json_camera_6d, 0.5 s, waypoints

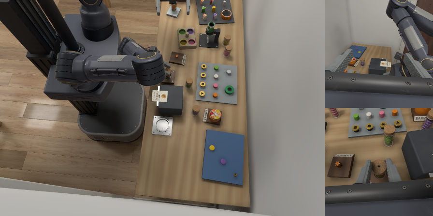R 24 -185 1109, 78 34 53, -15 91 -38, 31. L 45 -398 945, 0 95 -31, -100 1 3, 110. Base. Camera 1033, -2 -38 -92
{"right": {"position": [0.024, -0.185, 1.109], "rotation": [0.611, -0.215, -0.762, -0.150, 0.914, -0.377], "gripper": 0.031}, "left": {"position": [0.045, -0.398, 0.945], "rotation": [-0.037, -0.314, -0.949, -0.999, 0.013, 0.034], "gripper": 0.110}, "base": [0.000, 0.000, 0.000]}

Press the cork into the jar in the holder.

{"right": {"position": [0.022, -0.179, 1.124], "rotation": [0.614, -0.214, -0.760, -0.150, 0.913, -0.378], "gripper": 0.021}, "left": {"position": [0.045, -0.398, 0.945], "rotation": [-0.038, -0.314, -0.949, -0.999, 0.013, 0.035], "gripper": 0.110}, "base": [0.000, 0.000, 0.000]}
